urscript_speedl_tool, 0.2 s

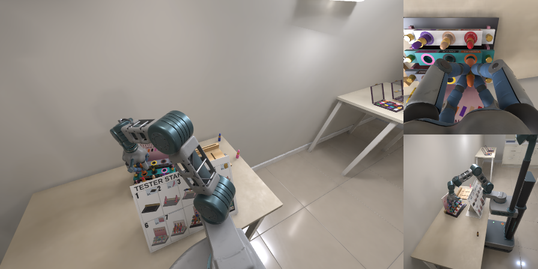R -317 619 495, -2 99 14, -84 -9 54, 11, tips 0 -15 157, 15 0 158, 0 15 157, -15 0 157. Base. Camera 758, 0 63 78, 100 0 0

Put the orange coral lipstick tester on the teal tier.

speedl(in_tool([0.002, -0.001, 0.022, -0.06, -0.01, 0.01]), a=5)
rq_move(255)
set_thumb([0.000, -0.006, 0.003])
set_index([0.000, 0.000, 0.000])
set_middle([0.000, 0.005, 0.002])
set_ring([0.005, -0.005, -0.007])
set_base([0.000, 0.000, 0.00])
